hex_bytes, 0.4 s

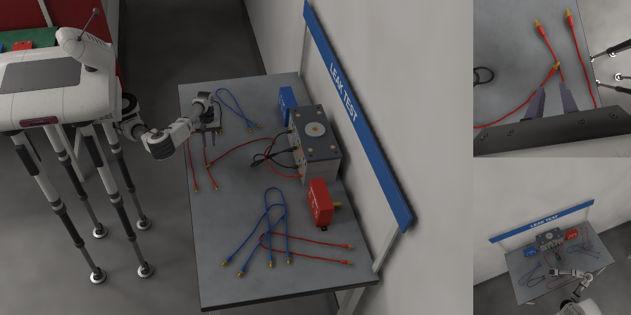R -152 1511 1362, 4 95 -31, -99 1 -11, 29. Base. Camera 1621, -1 76 64, 100 2 0

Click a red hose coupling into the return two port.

78E815A377C97F889CBD0800800800
